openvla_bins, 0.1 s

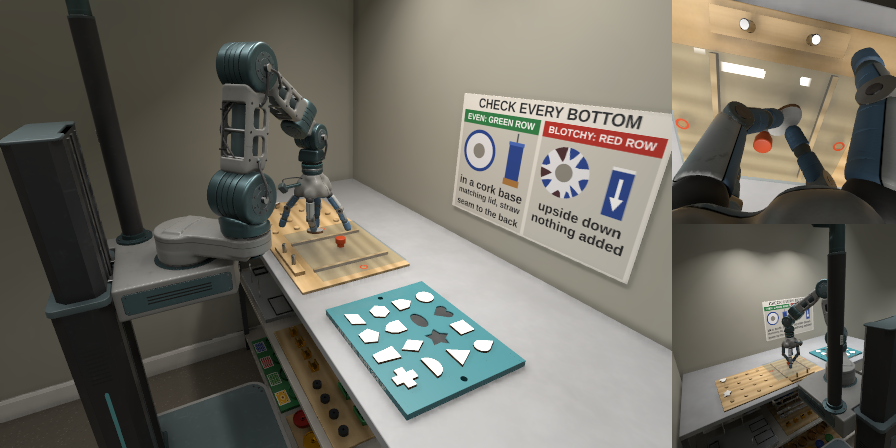R -63 2 1150, 2 92 40, 15 -40 90, 10, tips 0 -14 157, 98 0 155, 0 15 158, -98 0 156. Base. Camera 558, -1 -92 -40

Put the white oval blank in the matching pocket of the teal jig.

144 137 107 128 142 135 0 128 128 128 128 128 128 128 128 128 128 128 128 128 128 128
